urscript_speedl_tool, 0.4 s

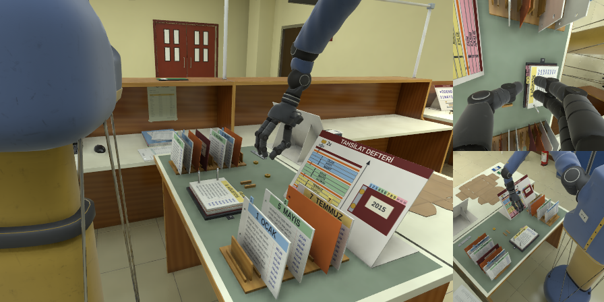R 156 322 925, -34 93 -13, -86 -36 -37, 19, tips 0 -22 177, 15 20 178, -15 20 178. Base. Camera 1333, 1 33 94, 100 -3 0

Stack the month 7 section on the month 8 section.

speedl(in_tool([0.226, -0.048, -0.050, 0.38, 0.01, 0.00]), a=5)
rq_move(222)
set_thumb([0.000, 0.000, 0.000])
set_index([0.000, 0.000, 0.000])
set_middle([0.000, 0.000, 0.000])
set_base([0.000, 0.000, 0.000])
